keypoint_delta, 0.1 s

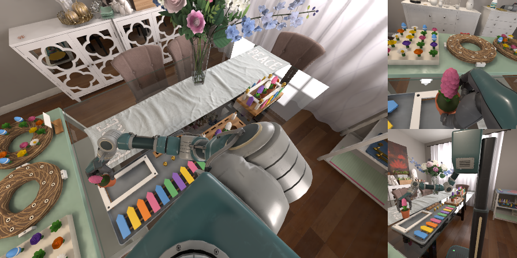R -412 632 94, 8 89 -46, -98 -1 -18, 33, tips 14 14 125, 15 80 126, 6 43 68, -10 41 60, -21 40 55. Base. Head -46 60. Camera 755, 0 87 50, 100 0 0

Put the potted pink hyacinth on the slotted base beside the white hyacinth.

R514455531485499498514499503t501512499i501487498m500500497r500501498l500500499 B500500500
